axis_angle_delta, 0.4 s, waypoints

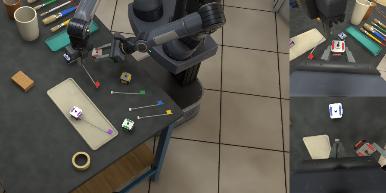R 564 74 966, 0 0 -100, -100 -10 0, 5. L 472 85 978, 66 -52 -55, -61 -79 2, 42. Camera 997 1078 2484, -33 -40 -85, -84 53 7

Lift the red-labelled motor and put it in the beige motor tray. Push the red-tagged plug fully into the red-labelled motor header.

right position: 0.0 -0.7 0.3; rotation: -0.01 0.03 -1.00 8.0; gripper: 0.0
left position: 0.7 -2.4 0.4; rotation: 0.50 -0.82 0.27 0.2; gripper: 3.2
